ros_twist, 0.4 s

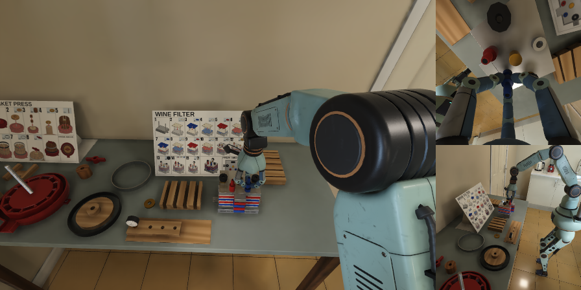R 523 117 1010, 0 0 -100, 49 -87 0, 15, tips 0 -16 146, 12 6 146, -15 8 146. Base. Head 1 40. Camera 55 212 1567, 77 2 -64, 3 -100 0

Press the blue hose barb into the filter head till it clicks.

twist: {linear: {x: 0.001, y: 0.000, z: -0.022}, angular: {x: 0.00, y: 0.00, z: 0.00}}
gripper: {position: 0.000}
thumb: {thumb_x: 0.000, thumb_y: 0.000, thumb_z: 0.000}
index: {index_x: 0.000, index_y: 0.000, index_z: 0.000}
middle: {middle_x: 0.000, middle_y: 0.000, middle_z: 0.000}
cmd_vel: {linear: {x: 0.000, y: 0.000}, angular: {z: 0.000}}
head: {pan: 0.00, tilt: 0.00}
